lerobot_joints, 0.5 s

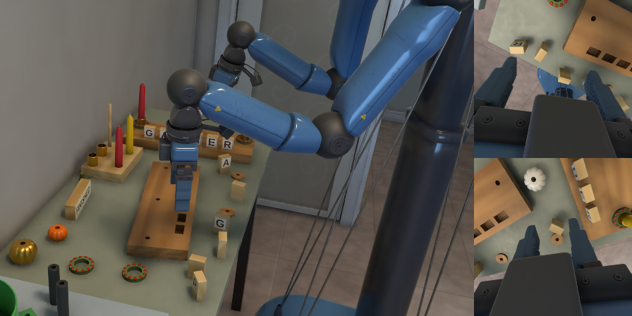R joints 1 -6 126 -6 -108 27, 416 -244 196, 19 -11 -98, -50 -87 0, 42. L joints 2 23 91 0 -114 -2, 562 230 208, 0 0 -100, 0 -100 0, 94. Torso joints 792. Base. Camera 685 1208 803, -21 -86 -46, -98 18 11
{"right_j1.pos": 0.9, "right_j2.pos": -6.4, "right_j3.pos": 125.6, "right_j4.pos": -6.3, "right_j5.pos": -107.7, "right_j6.pos": 26.7, "right_grip.pos": 45, "left_j1.pos": 1.8, "left_j2.pos": 23.2, "left_j3.pos": 90.7, "left_j4.pos": 0.0, "left_j5.pos": -113.9, "left_j6.pos": -1.8, "left_grip.pos": 100, "t1.pos": 791.7, "forward.pos": 0.0, "left.pos": 0.0, "turn_left.pos": 0.0}

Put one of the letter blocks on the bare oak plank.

{"right_j1.pos": -0.2, "right_j2.pos": -16.2, "right_j3.pos": 133.1, "right_j4.pos": -10.0, "right_j5.pos": -105.4, "right_j6.pos": 37.1, "right_grip.pos": 45, "left_j1.pos": 1.8, "left_j2.pos": 23.2, "left_j3.pos": 90.6, "left_j4.pos": 0.0, "left_j5.pos": -113.8, "left_j6.pos": -1.8, "left_grip.pos": 100, "t1.pos": 791.7, "forward.pos": 0.0, "left.pos": 0.0, "turn_left.pos": 0.0}
